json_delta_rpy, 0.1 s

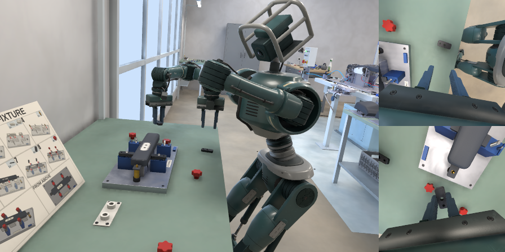R 461 -182 122, 0 0 -100, 94 35 0, 21. L 258 -66 139, -1 0 -100, -94 35 1, 40. Base. Camera 622 1113 482, -22 -94 -28, -98 21 7

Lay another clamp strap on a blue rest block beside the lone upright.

{"right": {"position": {"x": 16.1, "y": 20.4, "z": 0.3}, "rotation": {"roll": -0.1, "pitch": 0.0, "yaw": 8.6}, "grip": 0.00}}
